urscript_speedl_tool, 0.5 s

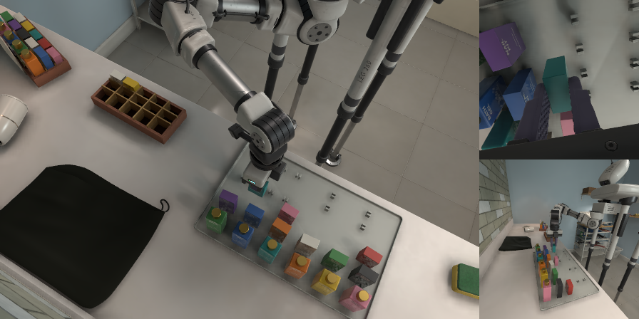R 90 790 356, 0 100 0, 49 0 87, 21. Base. Camera 901, 5 89 46, 100 -5 0

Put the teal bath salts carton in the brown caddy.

speedl(in_tool([0.226, 0.057, -0.042, 0.01, 0.00, 0.02]), a=5)
rq_move(254)
set_base([0.000, 0.000, 0.000])
